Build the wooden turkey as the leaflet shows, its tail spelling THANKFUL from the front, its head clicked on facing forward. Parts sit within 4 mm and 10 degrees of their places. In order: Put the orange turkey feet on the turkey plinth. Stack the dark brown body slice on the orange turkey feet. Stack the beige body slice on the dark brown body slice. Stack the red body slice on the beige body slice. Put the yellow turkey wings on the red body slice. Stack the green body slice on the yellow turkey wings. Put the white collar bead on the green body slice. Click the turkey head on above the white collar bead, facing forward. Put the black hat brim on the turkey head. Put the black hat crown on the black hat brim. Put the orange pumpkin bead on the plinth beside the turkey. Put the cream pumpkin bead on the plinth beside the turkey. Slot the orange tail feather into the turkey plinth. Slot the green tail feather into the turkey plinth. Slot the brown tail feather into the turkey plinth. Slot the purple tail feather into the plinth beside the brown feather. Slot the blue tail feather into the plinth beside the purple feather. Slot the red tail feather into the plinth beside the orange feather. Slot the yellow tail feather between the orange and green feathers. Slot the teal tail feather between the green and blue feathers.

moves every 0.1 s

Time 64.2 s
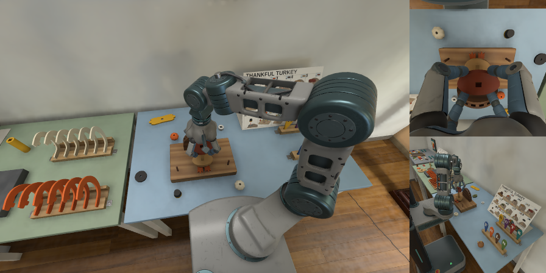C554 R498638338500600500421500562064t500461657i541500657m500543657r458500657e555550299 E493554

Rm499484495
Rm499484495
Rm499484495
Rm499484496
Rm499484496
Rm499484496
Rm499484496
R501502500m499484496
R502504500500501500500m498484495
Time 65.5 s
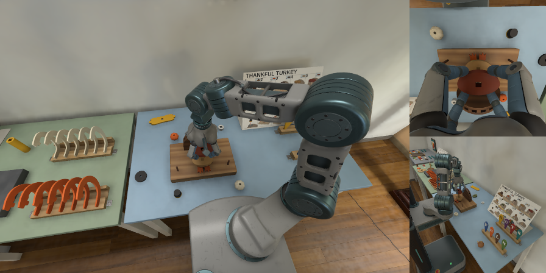C554 R499644338500600500422500562064t500461657i541500657m500543657r458500657e554551300 E493554

R500526500m498484496
R500532500m498484496
R501531500m498484496
R500527500m498484496
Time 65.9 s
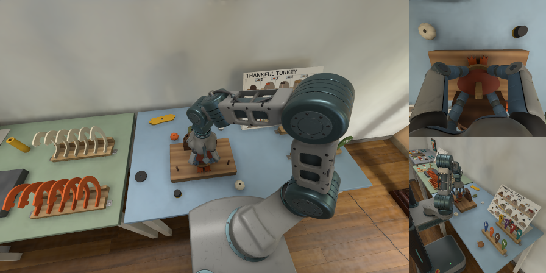C554 R499657338500600500422500562064t500461657i541500657m500543657r458500657e550553303 E493554

R500518500m498484496
R500510500t500507498i489500497m499488497r512500497
Rt500503499i496500499m500496499r504500499
Rt500499500i501500500m500501500r499500500
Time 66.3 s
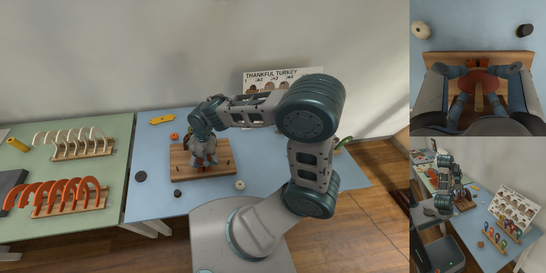C554 R499661338500600500422500562065t500460657i542500657m500544657r458500657e547554304 E493554

Rt500497500i503500500m500503500r497500500
Rt500495500i505500500m500505500r495500500
Rt500488500i511500500m500511500r489500500
Rt500490500i508500500m500508500r492500500
Rt500494500m500503500r496500500
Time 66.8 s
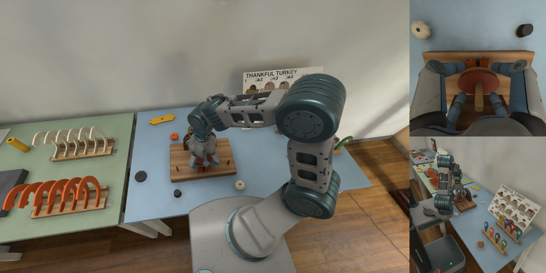C554 R499661338500600500422500562086t500448657i551500657m500553657r448500657e548554304 E493554

hold
hold
R500496500
R500491500
R500481500
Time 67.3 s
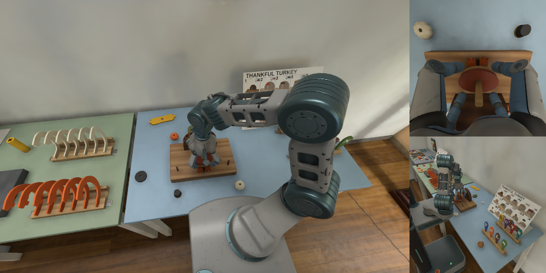C554 R499658338500600500422500562086t500448657i552500657m500552657r448500657e548554304 E493554

R500471500
R498463502
R493461507e507498496
R484466515500499500500
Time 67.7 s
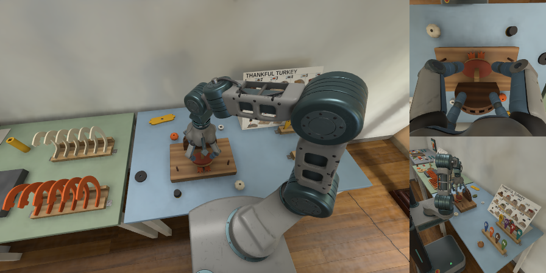C554 R497642341499600501422499562086t500448657i552500657m500552657r448500657e553551301 E493554

R475473523500498500500t500499500i502500500m500501500r498500500
R466483532500497500500
R461492537500497500500
R459500539501497500500t500499500
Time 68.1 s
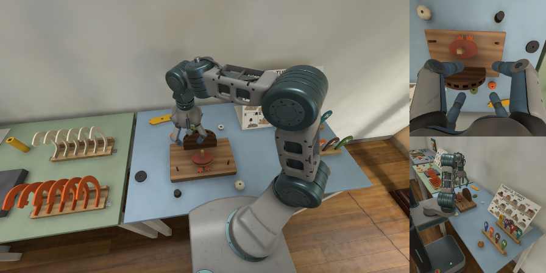C554 R483635354499600500419499559087t500447657i553500657m500553657r447500657e543554311 E493554

R460507539501497500500
R462513540501497500500
R465518540502497501500
R467522540502497501500
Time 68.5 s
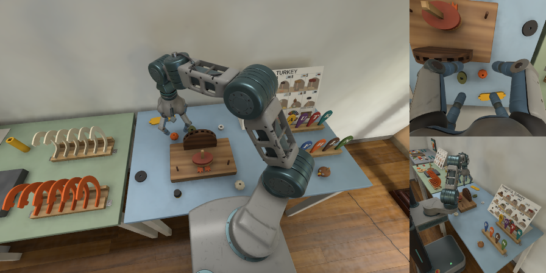C554 R468641371499600501417499555088t500447657i554500657m500553657r446500657e527562326 E493554

R469525540502497501500e465528530
R471529541501497501500e467531531
R474531541501497501500e469531530
R475533540502497501500e470531527
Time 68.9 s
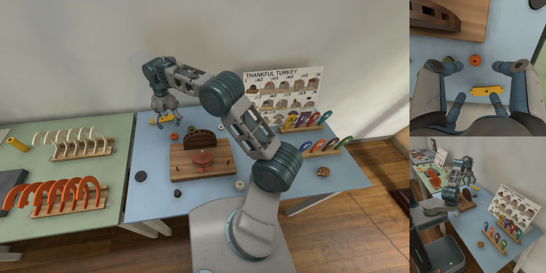C554 R456653389499600501414499551088t500447657i554500657m500553657r446500657e512575340 E493554

R476534540502497501500e471532526
R476534540502497501500e469533526
R477534540502498501500e469536525
R477532538502498501500e470539522
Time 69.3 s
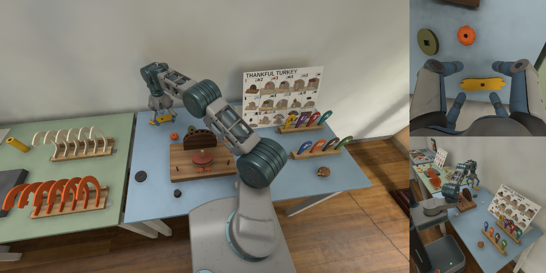C554 R446667406498600502412498548088t500447657i554500657m500553657r446500657e499590351 E493554

R479529535502497501500e470537519
R484523527
R489515518
R495507509
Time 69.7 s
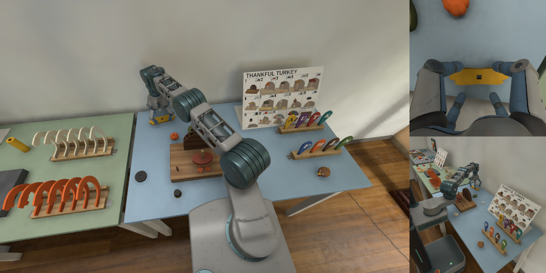C554 R441675416498600503411497546088t500447657i554500657m500553657r446500657e488603358 E493554

R498503503
hold
hold
hold
R499503500500499500500
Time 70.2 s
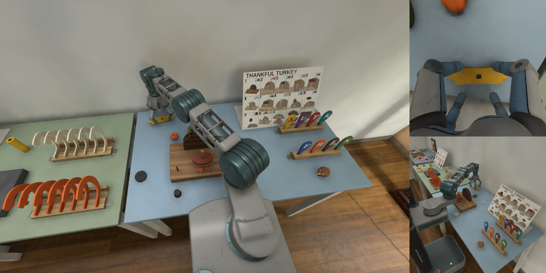C554 R440675416498600504411496546088t500447657i554500657m500553657r446500657e487603358 E493554

R498506499
R498511499
R498513499501499501500
R499511500
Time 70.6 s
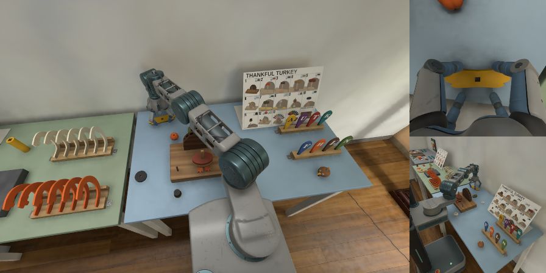C554 R439680416497600504411496545088t500447657i554500657m500553657r446500657e487605358 E493554

R500506500
hold
Rt500505500i495500500m500495500r505500500
hold
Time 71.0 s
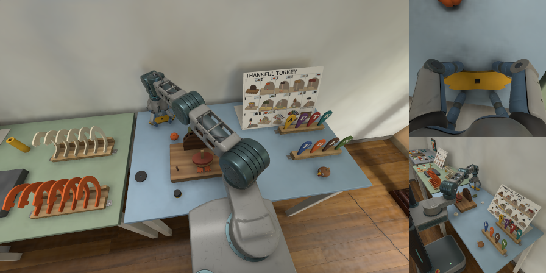C554 R439681416497600504411495545087t500447657i553500657m500552657r447500657e487606358 E493554

R500501500500500500500r505500500
Rt500505500i495500500m500495500r505500500
Rt500505500i495500500m500495500r505500500
Rt500505500r505500500
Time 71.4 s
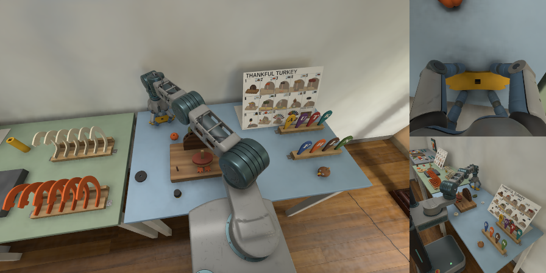C554 R439681416497600504411496545075t500452657i547500657m500546657r453500657e487606358 E493554

Rt500505500i496500500m500495500r505500500
Rt500505500i496500500m500495500r505500500
Rt500499500i501500500r499500500
Rt500505499i492500498m500493498r508500498
hold
Rt500506499
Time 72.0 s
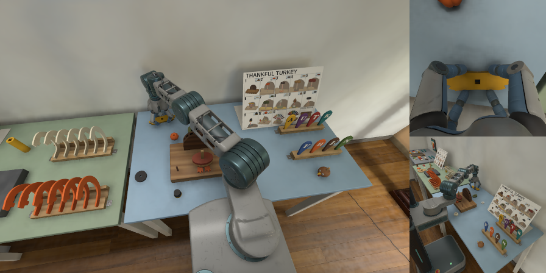C554 R439681416497600504411495544066t500456657i543500657m500540657r459500657e487606358 E493554

Rt500506499i493500499r506500499
hold
Rt500506499i494500500m500494500r504500500
Rt500507498i492499499m500493499r506499499
R501499500t500508498i491499498m500491498r508499498
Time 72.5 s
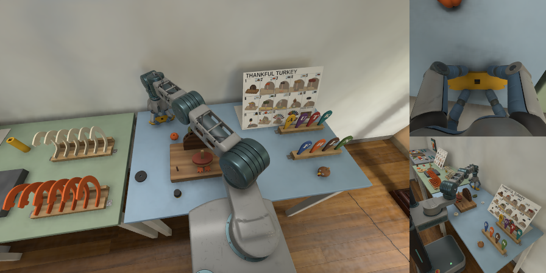C554 R439680416497600505411495545060t500460656i540500657m500539657r462500657e487605358 E493554

R502494498i489500497m500489497r510500497
R507486492500501500500t500505499i490500497m500488497r511500497
R513476486t500506499i489500497m500487496r513500496
R520471477500502500500i488500497m500486496r514500496e528470487
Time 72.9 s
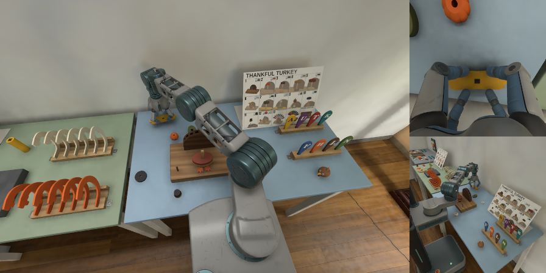C554 R443673411497600505411495546058t500462656i538500656m500538657r462500656e492599356 E493554

R524469471499503500500t500507498i486500496m500485495r515500495
R527468467t500508498i485500495m500483495r516500495
R528467467499502500500t500509497i484500494m500482494r518500494
R527467467499503499500t500510497i483500494m500481494r519500494
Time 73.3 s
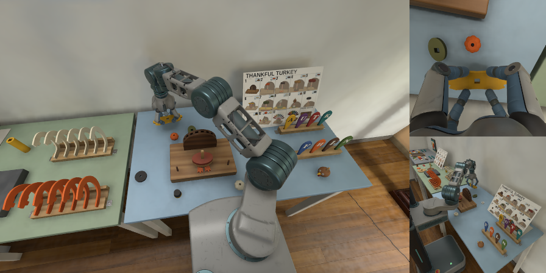C554 R454660397497600505413495549057t500462656i538500657m500538657r462500657e506584347 E493554

R527466467499503499500t500511496i481500493m500480493r520500493
R527466467499503500500m500478492r521500492
R527466467499503500500t500512496i479500492m500477492r523500492
R527468467t500513496i478500492m500476491r524500491
